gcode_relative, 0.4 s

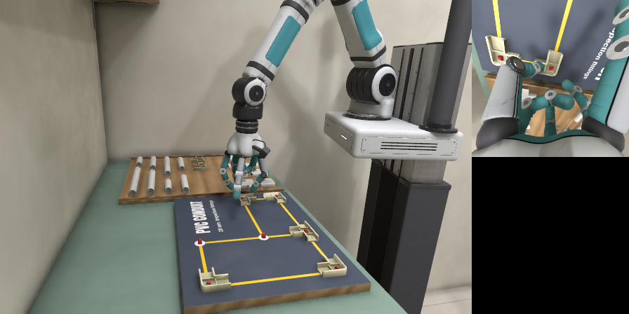R 452 205 64, 2 1 -100, 89 -45 2, 45, tips 0 -31 147, 111 -36 130, 18 25 147, -18 25 147, 20 6 93. Base. Camera 468 1035 387, 1 -96 -28, -100 -1 3

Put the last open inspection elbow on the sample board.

G91 G1 X26.7 Y-49.7 Z14.0 A-0.5 B0.1 C32.1 S45.4
